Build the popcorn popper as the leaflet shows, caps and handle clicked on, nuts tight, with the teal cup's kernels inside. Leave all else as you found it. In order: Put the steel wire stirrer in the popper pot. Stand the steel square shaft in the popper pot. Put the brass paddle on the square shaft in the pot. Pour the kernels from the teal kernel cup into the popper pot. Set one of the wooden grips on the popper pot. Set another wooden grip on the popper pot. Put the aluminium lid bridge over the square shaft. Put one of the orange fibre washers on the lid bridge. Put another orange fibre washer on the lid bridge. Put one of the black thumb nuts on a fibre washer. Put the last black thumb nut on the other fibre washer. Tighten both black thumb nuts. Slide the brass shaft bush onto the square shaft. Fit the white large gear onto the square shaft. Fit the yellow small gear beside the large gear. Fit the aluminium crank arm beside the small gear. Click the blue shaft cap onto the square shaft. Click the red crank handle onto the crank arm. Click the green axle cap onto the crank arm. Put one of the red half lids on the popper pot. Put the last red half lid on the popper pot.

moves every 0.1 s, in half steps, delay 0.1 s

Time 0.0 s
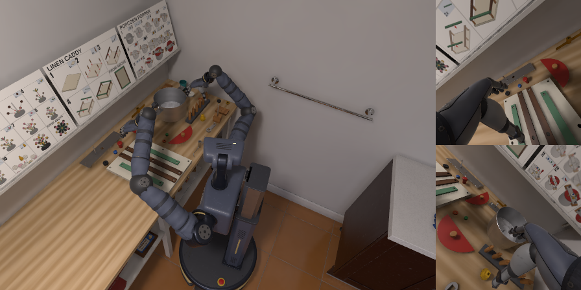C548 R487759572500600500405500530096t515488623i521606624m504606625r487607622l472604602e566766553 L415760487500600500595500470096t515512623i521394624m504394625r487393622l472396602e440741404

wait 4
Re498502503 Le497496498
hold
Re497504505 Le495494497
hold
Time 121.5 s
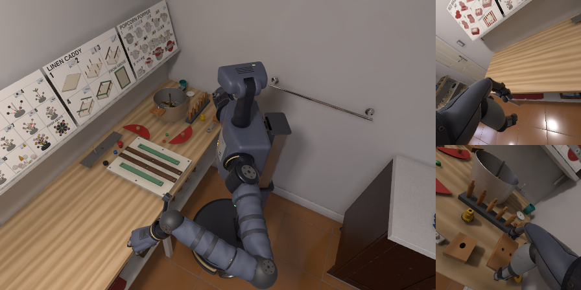C548 R525789604500600500410500544079t515498626i523593627m506591625r490542557l479540551e581773531 L455744343500600500599500510032t514477624i523430625m506429625r490460566l478461560e551715314

R428430526e473476582
R418442527500498500500
R412450528
R411452530
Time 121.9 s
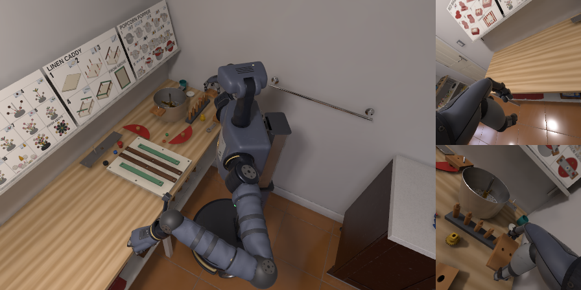C548 R507774610500600500410500543079t515498626i523593627m506591625r490542556l478541551e574767552 L455744343500600500599500510032t514477624i523430625m506429625r490460566l478461560e551715314

R411452530
R409452529
R412456528
R418462527
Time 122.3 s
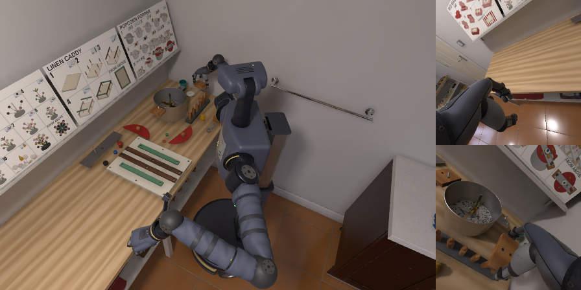C548 R488764617500600500410500543079t515498626i523593627m506591625r490542556l478541551e562759568 L455744343500600500599500510032t514477624i523430625m506429625r490460566l478461560e551715314

R419476525500498500500
R415492527
R417506528
R426512525502500501500
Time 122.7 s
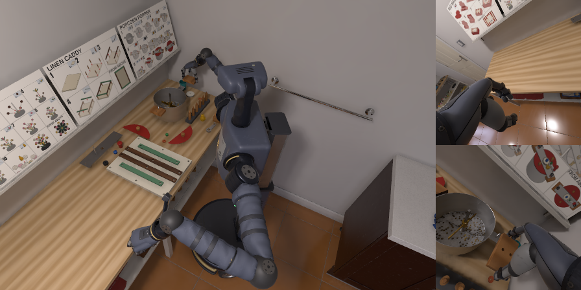C548 R472761622500600499409501542079t515498626i523593627m506591625r490542556l478541551e553754576 L455744343500600500599500510032t514477624i523430625m506429625r490460566l478461560e551715314

R438514521
R451514515
R468514511t499524501r500501500l500501500
R482514506
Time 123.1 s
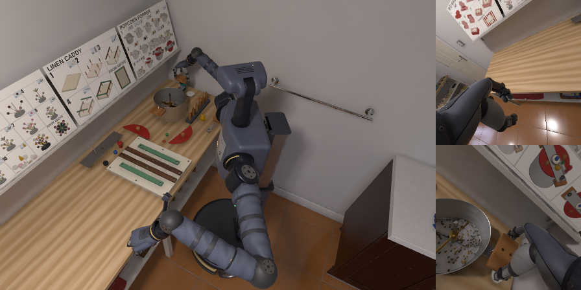C548 R459765626501600500409501542079t515498626i523593627m506591625r490543556l478541551e543749581 L455744343500600500599500510032t514477624i523430625m506429625r490460566l478461560e551715314

R491510504
R497506501
hold
hold
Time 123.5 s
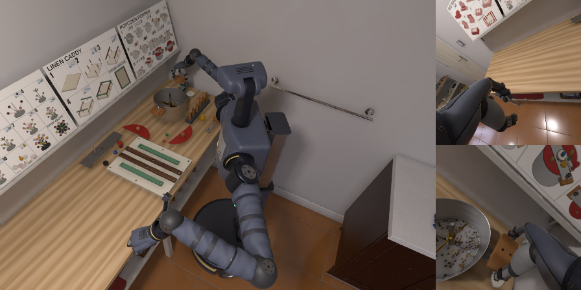C548 R458766627500600500409500542079t515498625i523593628m506591625r490543556l478542551e543749581 L455744343500600500599500510032t514477624i523430625m506429625r490460566l478461560e551715314

hold
R499506502504498498500
R497516501508498495500
R497522501506498494500
R498524499
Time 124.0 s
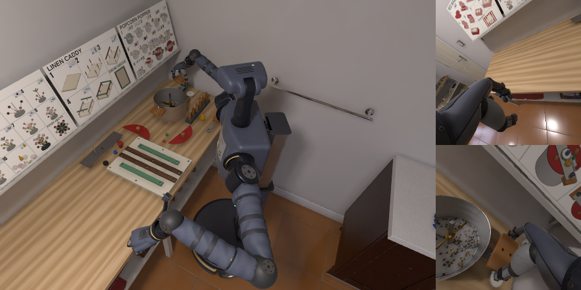C548 R457768627502600503409501541079t515498625i523593628m506591625r490543556l478542551e543749581 L455744343500600500599500510032t514477624i523430625m506429625r490460566l478461560e551715314

R500518500
R500512500
R500506500
hold
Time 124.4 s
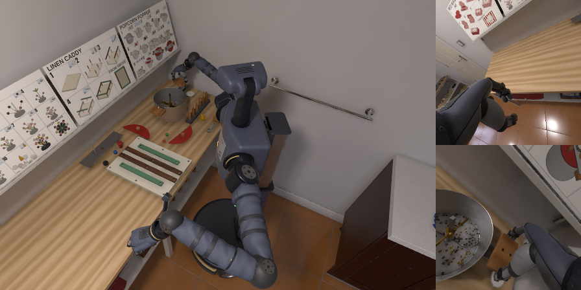C548 R457772627503600504409501541079t515497625i523592628m506591625r490543556l478542551e543750580 L455744343500600500599500510032t514477624i523430625m506429625r490460566l478461560e551715314

hold
hold
R500508500
R500518500
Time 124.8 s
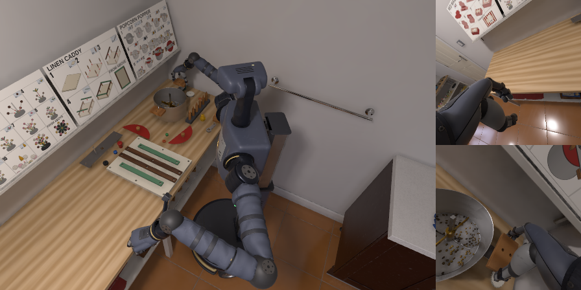C548 R457772627503600504409501541079t515497625i523592628m506591625r490543556l478542551e543750580 L455744343500600500599500510032t514477624i523430625m506429625r490460566l478461560e551715314

R500526500e509504496
R500526500
R500520500
R500512500
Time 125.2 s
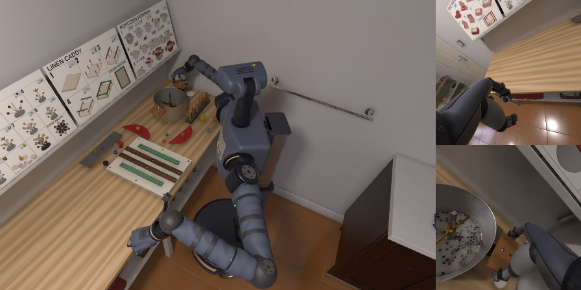C548 R457777627503600503409502541079t515497625i523592628m506591625r490543556l478542551e544751579 L455744343500600500599500510032t514477624i523430625m506429625r490460566l478461560e551715314

hold
hold
hold
R500506500
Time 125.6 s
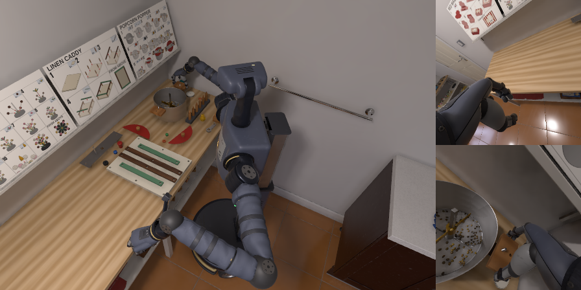C548 R457778627503600504409501541079t515497625i523592628m506591625r490543556l478542551e545752579 L455744343500600500599500510032t514477624i523430625m506429625r490460566l478461560e551715314

R500512500
R500512500t499524502m500481498
R500508500t499518502i499497501m500485499
Rt500506501i500499500m500495500
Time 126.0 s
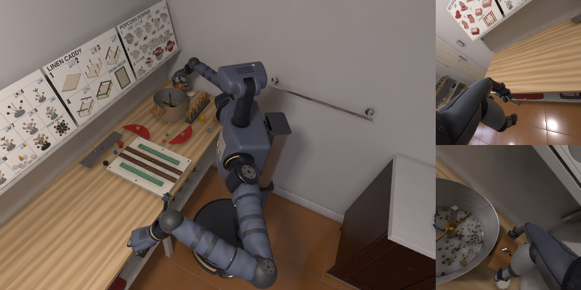C548 R457781627503600504409501541080t515497625i523593628m506591626r490543556l478542551e545752579 L455744343500600500599500510032t514477624i523430625m506429625r490460566l478461560e551715314

Rt500499500i500501500m500501500
Rt500498500i500501500m500502500
Rt500499500i500503500m500504500
Rt500499500i500503500
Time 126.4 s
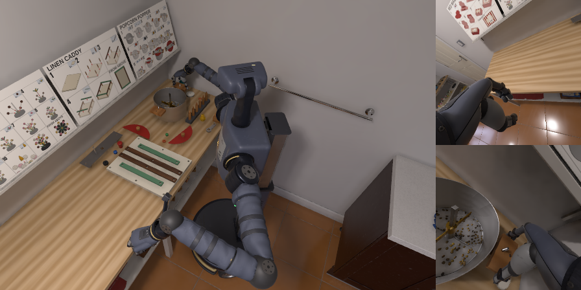C548 R457781627503600504409501541085t514493625i523594628m506593626r490543556l478542551e545753579 L455744343500600500599500510032t514477624i523430625m506429625r490460566l478461560e551715314

Rt500499500
hold
Ri500502500m500508500r500498504l500498503
Rt501499500i500504499r500499503l500499503
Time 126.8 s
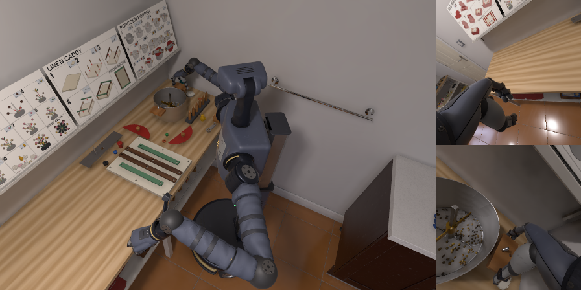C548 R457781627503600504409501541089t514493624i523597627m506597626r490542557l478541552e545753579 L455744343500600500599500510032t514477624i523430625m506429625r490460566l478461560e551715314

Ri501505499r500498507l501498505
Rt500498500i501504499l501500503
Ri500503499m500501499r500500504l500500503
Rr500500502l500500502
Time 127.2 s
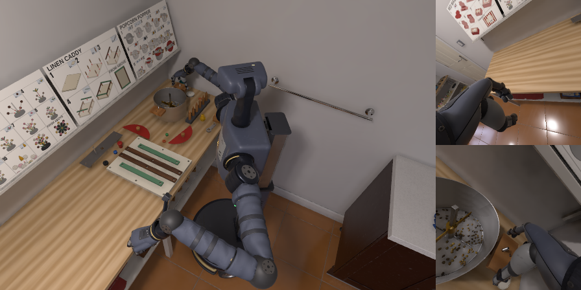C548 R457781627503600504409501541096t515491624i524602626m507603626r490541564l478540556e545753579 L455744343500600500599500510032t514477624i523430625m506429625r490460566l478461560e551715314

Rr500500502
Rl500500501
Rl500500501
R500498500
R501486498
R503470495500502500500
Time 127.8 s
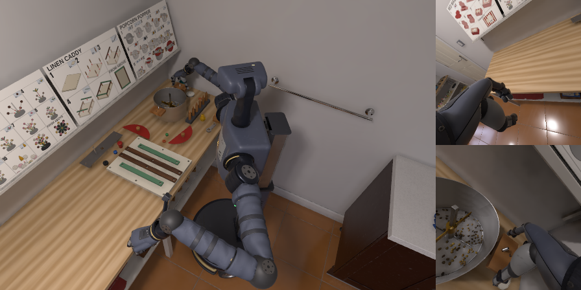C548 R457781627503600504409501541096t515491624i523600626m507603625r490541566l478540558e545752579 L455744343500600500599500510032t514477624i523430625m506429625r490460566l478461560e551715314

R505456480500506500500l501499501
R511448462500510500500t500505500i501500499m500495500
R517440442500514500500t500506500i501499499m500494500
R521438428500518500500t500505500i500500499m500494500
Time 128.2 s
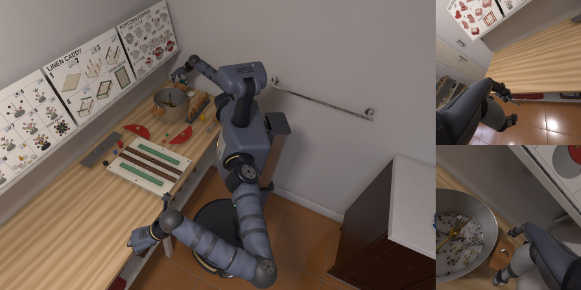C548 R459771621503600504411501546090t515494624i523598627m506600625r490541566l479539559e547752578 L455744343500600500599500510032t514477624i523430625m506429625r490460566l478461560e551715314

R522440427500518500500i500503498
R520446430497516501500i500504498e510496499
R522468427497518501500i500504498e512500496
R522492422498520499500t500503501i500508498m500499501e515508491
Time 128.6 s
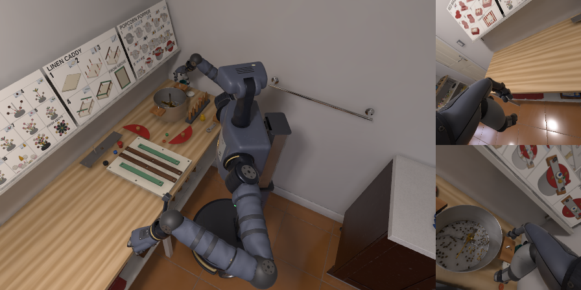C548 R463760608502600503417500555084t515497624i523595627m506596625r490541566l479539559e549752578 L455744343500600500599500510032t514477624i523430625m506429625r490460566l478461560e551715314

R523506425498518499500t500508501i500505498m500496500r500500499l500500499e515514488
R520512430497516501500t500499500i501503498m500501500r500500501l500500501e515514488
R517516442497514501500i501498499m500502500r500500501l500500501
R513518456498512499500t500496499i500497499
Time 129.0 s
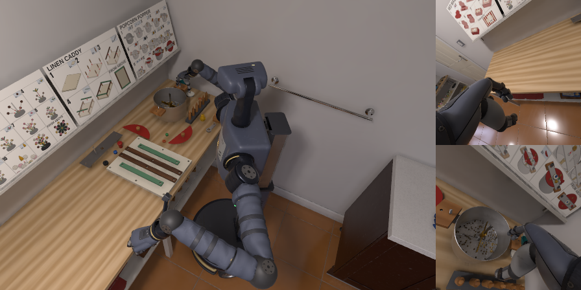C548 R468760590502600502426500567082t515500625i524599625m506595625r490540566l479539560e553756574 L455744343500600500599500510032t514477624i523430625m506429625r490460566l478461560e551715314

R508518472i500498500
R502516485498502499500
R501510494
hold
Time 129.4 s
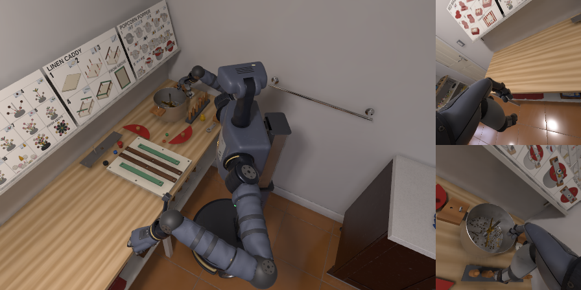C548 R469763585502600501429501571084t515498624i524597625m506596625r490541566l479539560e554757573 L455744343500600500599500510032t514477624i523430625m506429625r490460566l478461560e551715314

R500500500500500500500
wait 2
B500500506
B500500517
B500500531
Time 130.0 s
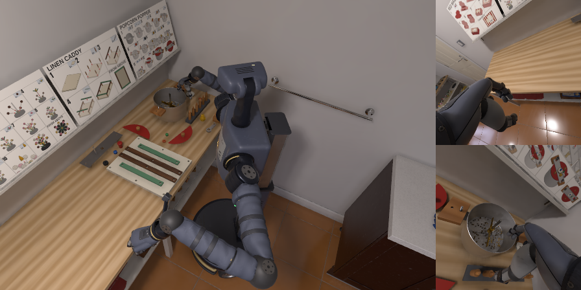C548 R468764584502600501428501570084t515498624i524597625m506596625r490541566l479539560e552757573 L456744342500600500599500511032t514477624i523430625m506429625r490460566l478461560e554715314

R499498497 B500500543
L502500497 B500500554
B500500562
R498500499 L503500499 B500500569
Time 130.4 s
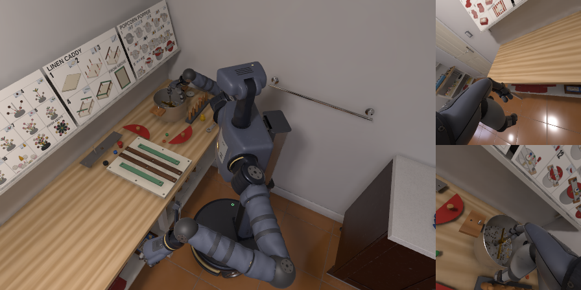C548 R451763571502600502420501559084t515498624i524597625m506596625r490541566l479539560e534757572 L473744330501600500597500525032t514477624i523430625m506429625r490460566l478461560e575715316

B500500574
B500500577
B500500577
B500500576
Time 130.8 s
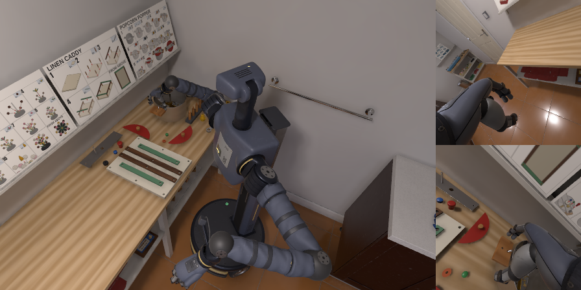C548 R430763549502600502410501543084t515498624i524597625m506596625r490541566l479539560e514757567 L498744317500600500590500543032t514477624i523430625m506429625r490460566l478461560e598716322

B500500573
B500500567
B500500559
B500500550
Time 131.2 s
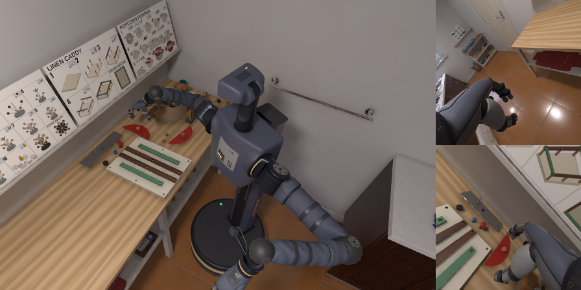C548 R412763521501600502403501522084t515498624i524597625m506596625r490541566l479539560e490757556 L529744309500600500579500561032t514477624i523430625m506429625r490460566l478461560e625716335

B500500540
R501500503 B500500528
L497500501 B500500514
R501500503 L496498500
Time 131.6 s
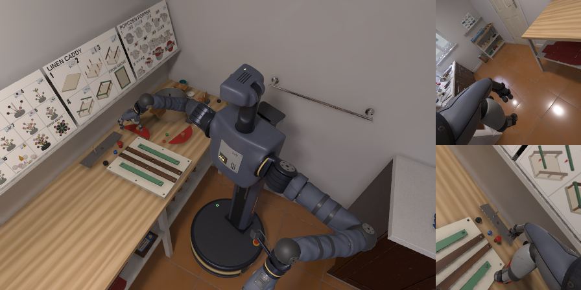C548 R405763502501600503400501510084t515498624i524597625m506596625r490541566l479539560e477757547 L548744307500600500570500571032t514477624i523430625m506429625r490460566l478461560e640716345

hold
hold
hold
hold
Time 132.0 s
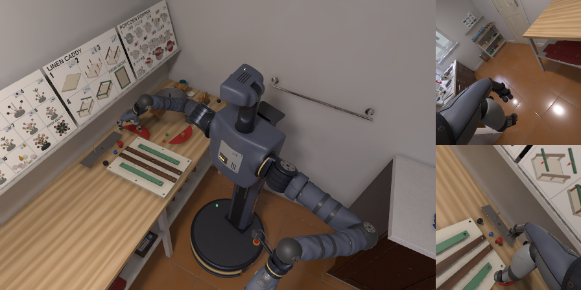C548 R405763502501600503400501509084t515498624i524597625m506596625r490541566l479539560e477757547 L547744307500600500570500571032t514477624i523430625m506429625r490460566l478461560e640715345

R486494501500504500500
R469490500500506500500
R451490500500510500500
R438496502499514502500
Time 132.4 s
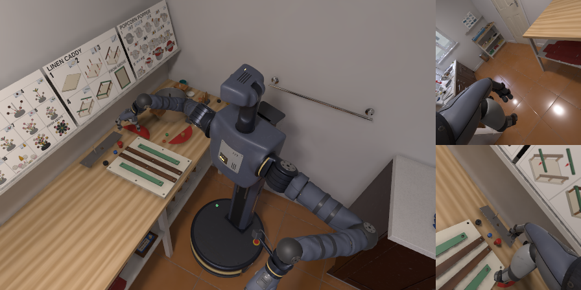C548 R401762503501600502401501512084t515497624i524597625m506596625r490541566l479539560e472754547 L547744307500600500570500571032t514477624i523430625m506429625r490460566l478461560e640715345

R433520501499514502500
R436542501499514502500
R426548502499516502500
R416548502499518502500e457474490
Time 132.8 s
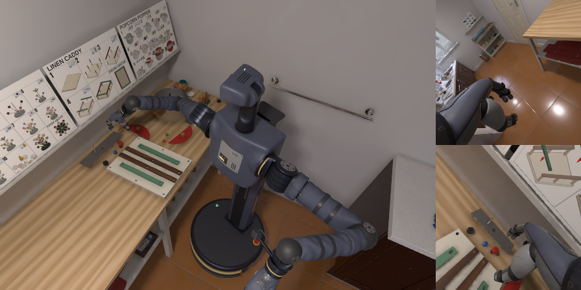C548 R387767503501600502403501523084t515497624i524597625m506596625r490541566l479539560e464751545 L547744307500600500570500571032t514477624i523430625m506429625r490460566l478461560e640715345

R419556502499518502500e459472491
R427566500499516502500
R436568501499514502500
R442560499498512503500
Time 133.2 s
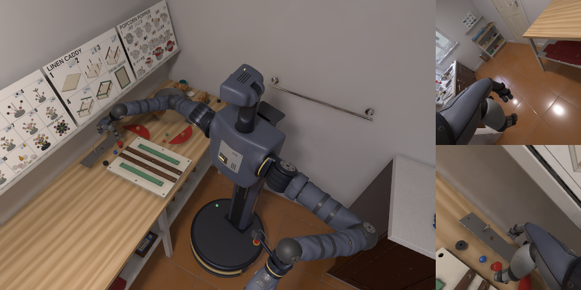C548 R370780503502600501406501535084t515497624i524597625m506596625r490541566l479539560e455746542 L547744307500600500570500571032t514477624i523430625m506429625r490460566l478461560e640715345

R448544501498512503500
R452530501499510502500
R469532500501506503500
R488540500501504503500
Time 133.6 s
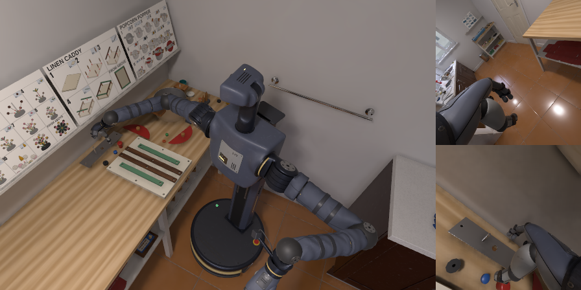C548 R359789504501600500409501542084t515497624i524597625m506596625r490541566l479539560e448743538 L547744307500600500570500571032t514477624i523430625m506429625r490460566l478461560e640715345

R498536499
R500522500
R500510500
hold
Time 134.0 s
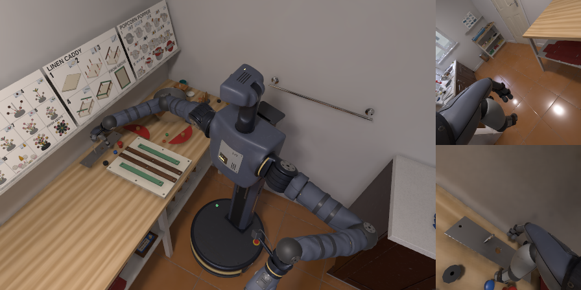C548 R358795504500600501410500544084t515497624i524597625m506596625r490541566l479539560e448745538 L547744307500600500570500571032t514477624i523430625m506429625r490460566l478461560e640715345

hold
hold
hold
R493510503e496494500
R487520506
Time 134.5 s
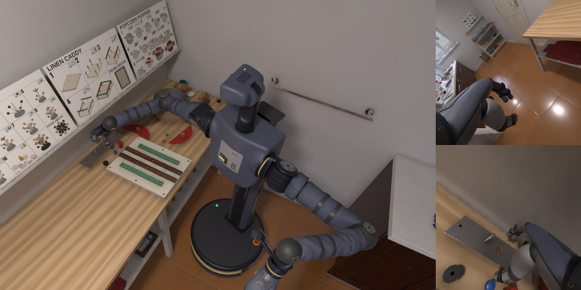C548 R358796503500600500410500543084t515497624i524597625m506596625r490541566l479539560e448745538 L547744307500600500570500571032t514477624i523430625m506429625r490460566l478461560e640715345

R486530508
R488538504
R493540503
R497534501t500504500i500496500m500496500
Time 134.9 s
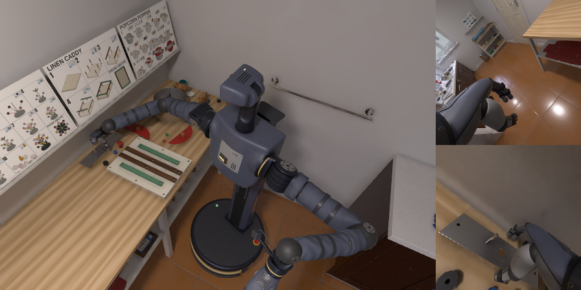C548 R355803505500600501410500543084t515497624i524597625m506596625r490541566l479539560e447746536 L547744307500600500570500571032t514477624i523430625m506429625r490460566l478461560e640715345

R500526500t500507501i500497500m500498500r500500499l500500499
R502516501t501517501i500492501m500493500r500500497l500500498
R500506500t500501500i500499500m500498500r500499500l500500499
R500502500t500495500r500500501l500500501
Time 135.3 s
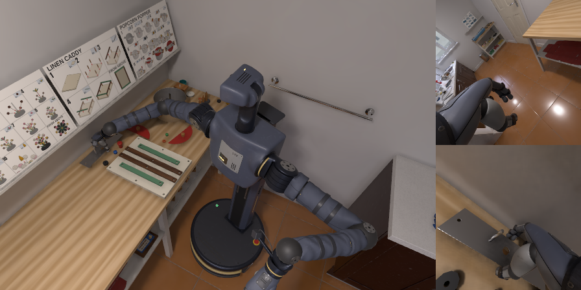C548 R355808505500600501410500543067t515508625i524590626m506591625r490540565l479539559e447749534 L547744307500600500570500571032t514477624i523430625m506429625r490460566l478461560e640715345

Rt500492500
Rt500503500i500497500m500496500
Rt500502500i500495500m500495500
Rt500502500i500495500m500495500
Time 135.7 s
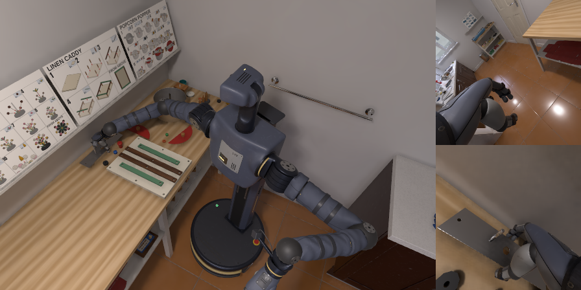C548 R355808505500600500410500543071t515504625i524590625m506590625r490540566l478539560e447749534 L547744307500600500570500571032t514477624i523430625m506429625r490460566l478461560e640715345

Rt500502500i500495500m500501500
Ri500495500m500501500
Ri499500500
Rt500503500i500498500m500497500
Rt501518499i499490500m500490499r500500497l501500498
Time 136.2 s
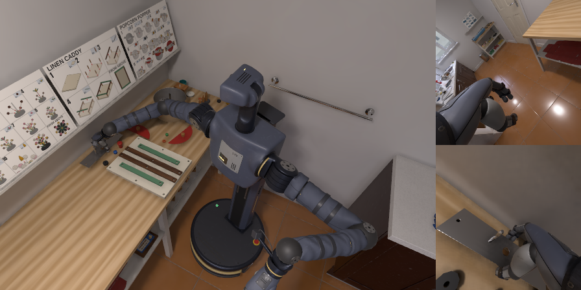C548 R355808505500600500410500543067t515506625i523587625m506588626r490540566l478539560e447749534 L547744307500600500570500571032t514477624i523430625m506429625r490460566l478461560e640715345

Rt502531496i499483499m500484497
Rt502535494i499481498m499484496r500500497l501500497
Rt502536493i499479497m499482496r500500497l501500497
Rt502536493
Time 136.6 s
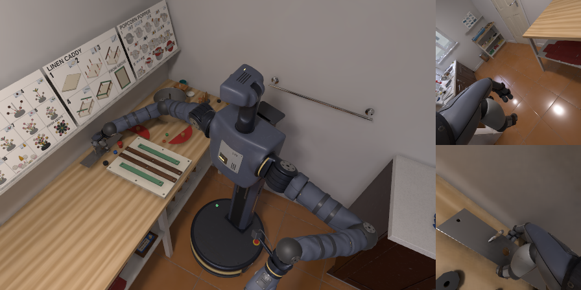C548 R355808505500600500410500543062t515508625i524585625m506585625r490540563l479539557e447749534 L547744307500600500570500571032t514477624i523430625m506429625r490460566l478461560e640715345

Rr500500497l500500498
Rr500500497l500500498
hold
Rr500501497l500501498
hold
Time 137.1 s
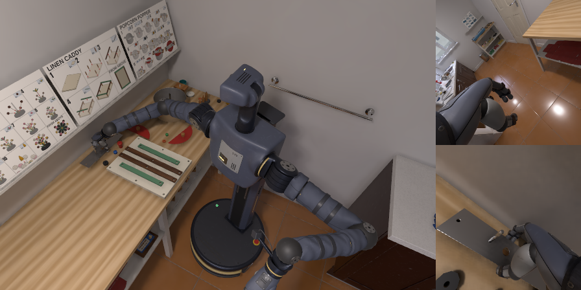C548 R355808505500600500410500543062t515508625i524584625m506585625r491540558l479540553e447749534 L547744307500600500570500571032t514477624i523430625m506429625r490460566l478461560e640715345

R500498500
Rr499501499l500501499
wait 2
R502482497r500501499l500501499
R504464493500498500500
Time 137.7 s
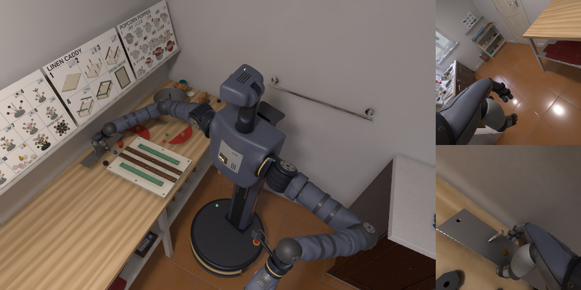C548 R355807505500600500410500543062t515508625i524584625m506585625r490542556l478541552e447748535 L547744307501600500570500571032t514477624i523430625m506429625r490460566l478461560e640715345

R509444482500494500500
R518436467500490500500
R530440441500484500500e496474510
R539450421498478499500e494478506
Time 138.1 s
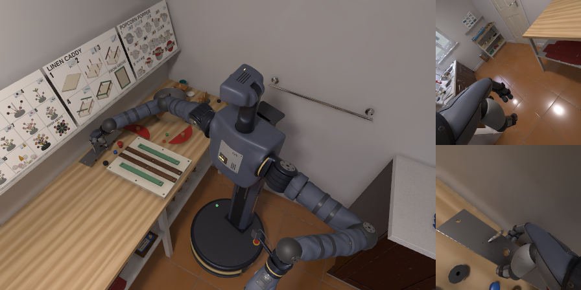C548 R359795497500600500407500537062t515508625i524584625m506585625r490542556l478542551e447743537 L547744307501600500570500571032t514477624i523430625m506429625r490460566l478461560e640715345

R544460410500474500500
R547464405501472498500
R548464403501472498500
R548464403498472499500
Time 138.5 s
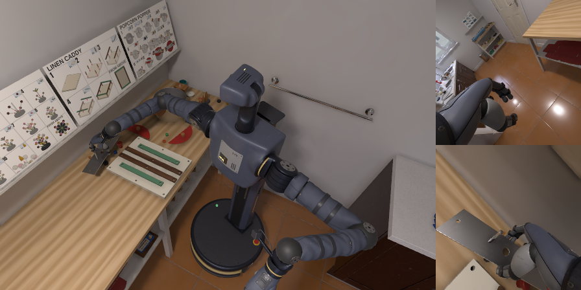C548 R369787477500600501402500518062t515508625i524584625m506585625r490542556l478542551e444740536 L547744307501600500570500571032t514477624i523430625m506429625r490460566l478461560e640715345

R548464403498472499500
R548466403498470499500
R546466402498470499500
R548466400498472499500
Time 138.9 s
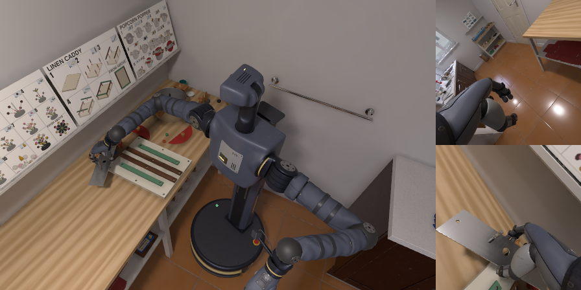C548 R379780456500600500400500496062t515508625i524584625m506585625r490542556l478542551e439741530 L547744307501600500570500571032t514477624i523430625m506429625r490460566l478461560e640715345

R549464401500472500500
R548466403500472500500
R548466403498472499500
R549466401498472499500
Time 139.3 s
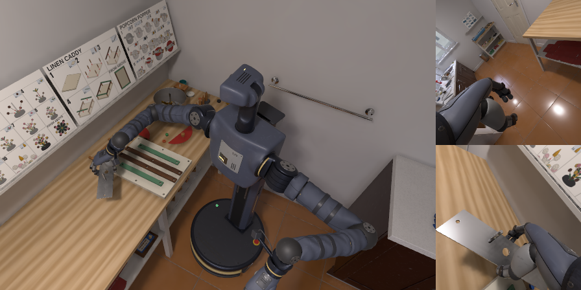C548 R389772435500600500403500476062t515508625i524584625m506585625r490542556l478542551e433749516 L547744307501600500570500571032t514477624i523430625m506429625r490460566l478461560e640715345

R549464401500472500500
R548464403500472500500
R547464405498472499500t504537493m500483497r500501500
R547466405498472499500
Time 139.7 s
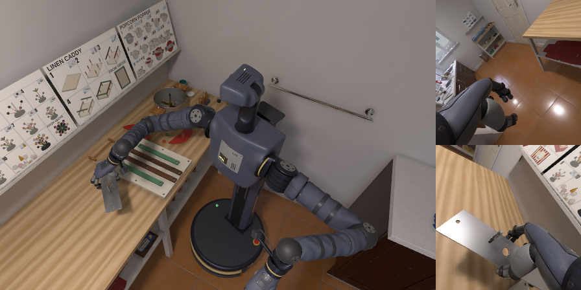C548 R399765414500600501410500456062t515508625i524584625m506585625r490543556l478542551e429753497 L547744307501600500570500571032t514477624i523430625m506429625r490460566l478461560e640715345

R548466403500472500500
R548468403500472500500
R548474403498472499500
R546484406498472499500
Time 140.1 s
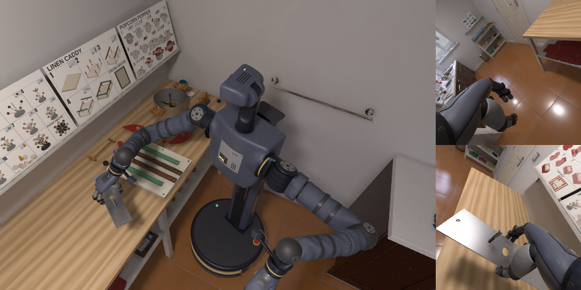C548 R408759396500600501420500441062t516508625i524584625m507585625r490543556l478542551e427753481 L547744307501600500570500571032t514477624i523430625m506429625r490460566l478461560e640715345

R543498416499474502500
R539508425499478502500
R531512442498482499500
R523514455498486499500e507500474
